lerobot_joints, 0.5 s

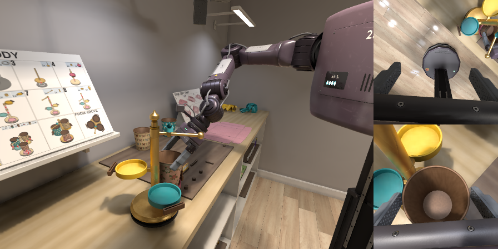R joints 91 57 -119 118 -27 -39 -62, 534 -174 153, 65 14 -74, 21 -98 0, 110. L joints 154 7 -137 79 -80 67 139, 499 117 521, 0 0 -100, 0 -100 0, 110. Torso joints 840. Base. Camera 557 398 443, -12 -95 -29, -99 12 4
{"right_j1.pos": 91.1, "right_j2.pos": 57.0, "right_j3.pos": -119.3, "right_j4.pos": 117.6, "right_j5.pos": -27.1, "right_j6.pos": -38.6, "right_j7.pos": -61.6, "right_grip.pos": 100, "left_j1.pos": 153.6, "left_j2.pos": 7.4, "left_j3.pos": -137.0, "left_j4.pos": 78.8, "left_j5.pos": -79.7, "left_j6.pos": 66.7, "left_j7.pos": 139.4, "left_grip.pos": 100, "t1.pos": 840.3, "forward.pos": 0.0, "left.pos": 0.0, "turn_left.pos": 0.0}

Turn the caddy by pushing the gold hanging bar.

{"right_j1.pos": 98.1, "right_j2.pos": 64.8, "right_j3.pos": -117.8, "right_j4.pos": 133.0, "right_j5.pos": -42.5, "right_j6.pos": -39.0, "right_j7.pos": -52.0, "right_grip.pos": 100, "left_j1.pos": 153.4, "left_j2.pos": 7.6, "left_j3.pos": -136.8, "left_j4.pos": 79.0, "left_j5.pos": -79.6, "left_j6.pos": 66.4, "left_j7.pos": 139.5, "left_grip.pos": 100, "t1.pos": 841.5, "forward.pos": 0.0, "left.pos": 0.2, "turn_left.pos": 0.0}
